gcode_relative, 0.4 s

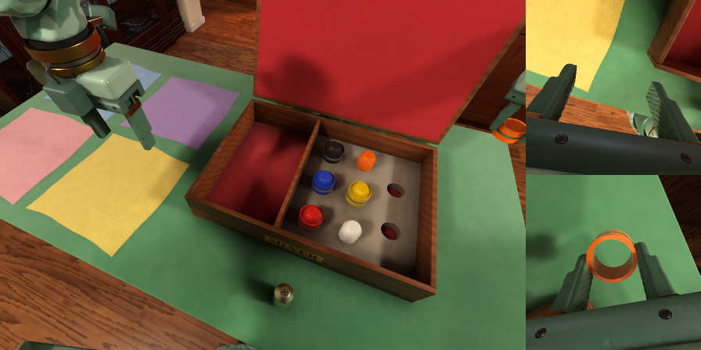R 596 -455 127, 13 -10 -99, -56 -83 1, 43. L 435 249 202, 1 1 -100, -20 -98 -1, 72. Base. Head 6 54. Camera 183 7 480, 58 6 -81, 10 -100 0

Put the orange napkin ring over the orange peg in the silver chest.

T1 G91 G1 X-69.2 Y24.6 Z15.3 A0.0 B0.0 C0.0 S38.6
